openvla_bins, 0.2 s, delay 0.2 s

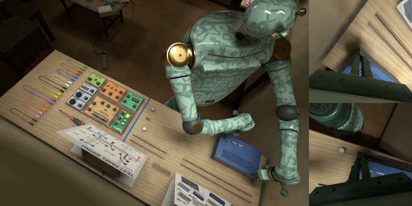R 436 188 1014, -9 44 89, 99 -2 11, 8. L 576 408 921, -10 44 89, -99 -2 -10, 8. Base. Camera 1034, 10 -44 -89

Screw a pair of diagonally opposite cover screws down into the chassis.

128 128 128 132 111 94 53 128 128 128 132 111 94 53 128 128 128
